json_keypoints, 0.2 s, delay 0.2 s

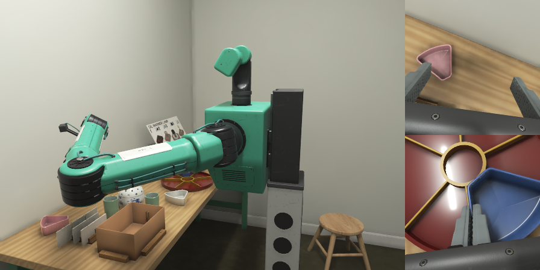R 390 -366 39, 2 55 -84, 100 -4 0, 3. L 644 252 217, 60 -2 -80, 14 -98 13, 110. Base. Camera -166 1120 559, 31 -93 -20, -95 -32 -1
{"right": {"points": [387.4, -431.9, 139.0, 378.9, -365.5, 38.8, 401.7, -366.5, 38.8]}, "left": {"points": [571.4, 254.4, 312.4, 652.8, 187.9, 225.4, 634.6, 315.4, 208.0]}, "base": [0.0, 0.0, 0.000]}

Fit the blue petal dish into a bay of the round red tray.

{"right": {"points": [387.2, -432.0, 139.4, 380.3, -365.6, 39.2, 400.3, -366.5, 39.2]}, "left": {"points": [588.0, 266.5, 300.6, 677.0, 216.7, 209.9, 645.5, 342.7, 203.1]}, "base": [0.0, 0.1, 0.000]}
